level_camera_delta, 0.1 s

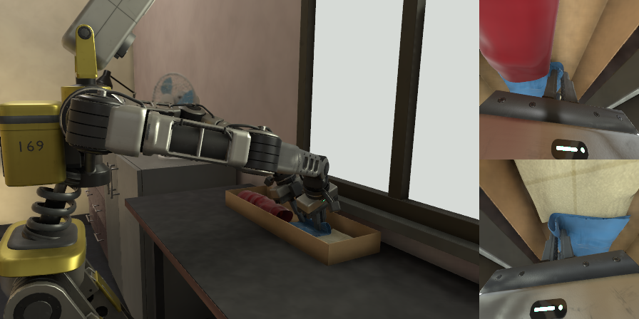R 232 386 1075, 19 89 41, -80 38 -47, 8. L 198 386 1139, 45 89 -7, 83 -38 41, 9. Base. Camera 414, 0 18 98, 100 -1 0

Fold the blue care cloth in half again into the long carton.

R500500500500500500501 L500500500500500500501 B500500500
